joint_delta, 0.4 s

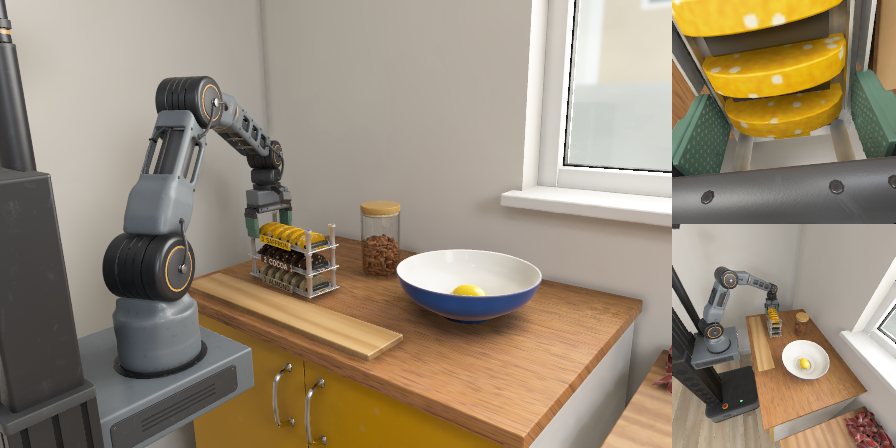R joints -24 26 93 -1 61 120, 501 191 1025, 0 -1 -100, -99 11 0, 91. Torso joints 518. Base. Camera -378 -805 1362, 73 64 -24, 65 -76 -3

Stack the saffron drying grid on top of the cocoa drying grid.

R499468454498578501501 B500500500
